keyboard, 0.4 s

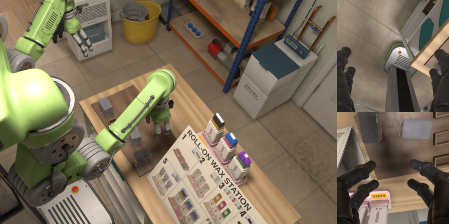R 53 975 607, 1 100 1, -41 -1 91, 51, tips 18 -33 147, 18 33 147, -18 33 147, -18 -33 147. L -306 939 963, 0 100 0, 90 0 -43, 126, tips 18 74 147, 18 -74 147, -18 -74 147, -18 74 147. Base. Camera 1133, 8 82 57, 100 -10 0

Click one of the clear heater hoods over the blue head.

R> a41 f36 s60 e1
